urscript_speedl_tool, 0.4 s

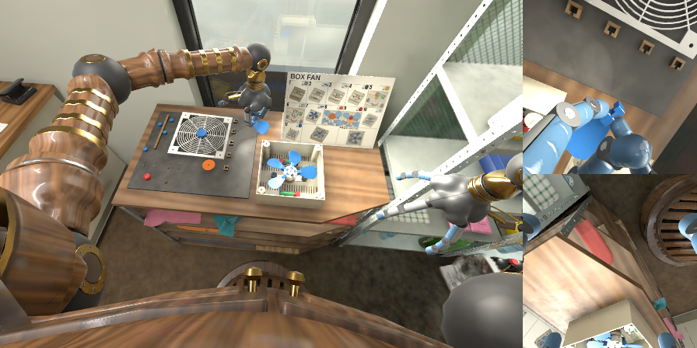R 448 608 221, -14 99 10, -98 -12 -16, 195, tips 0 -110 179, 109 0 179, 0 109 179, -109 0 179. L -36 686 650, -8 100 2, -91 -9 42, 106, tips 0 151 152, 16 0 182, 0 26 114, -14 0 181. Base. Head 6 60. Camera 820, 0 87 49, 100 0 0

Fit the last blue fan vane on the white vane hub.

speedl(in_tool([0.000, 0.000, 0.000, 0.00, 0.00, 0.00]), a=5) # right
rq_move(0) # right
set_thumb([0.000, 0.000, 0.000]) # right
set_index([0.000, 0.000, 0.000]) # right
set_middle([0.000, 0.000, 0.000]) # right
set_ring([0.000, 0.000, 0.000]) # right
speedl(in_tool([0.144, -0.251, -0.035, 0.00, -0.02, 0.77]), a=5) # left
rq_move(117) # left
set_thumb([0.000, 0.000, 0.000]) # left
set_index([0.000, 0.000, 0.000]) # left
set_middle([0.000, 0.000, 0.000]) # left
set_ring([0.000, 0.000, 0.000]) # left
set_base([0.000, 0.000, 0.000])
set_head([0.00, 0.00])
